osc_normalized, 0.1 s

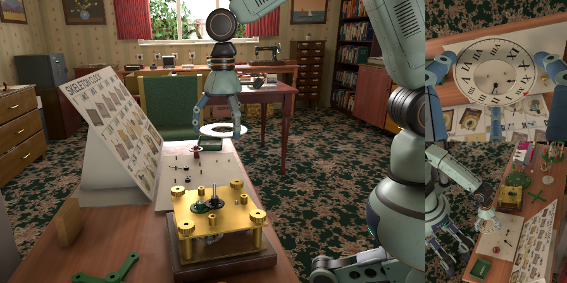R 428 92 132, 0 2 -100, 27 96 1, 122, tips 0 -71 148, 59 34 147, -59 34 147. Base. Camera 200 816 360, 32 -89 -33, -94 -33 -2

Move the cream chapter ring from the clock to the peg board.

[0.004, -0.018, -0.131, 0.001, 0.007, 0.078, -0.51, 0.000, 0.000, 0.000, 0.000, 0.000, 0.000, 0.000, 0.000, 0.000, 0.000, 0.000, 0.000]
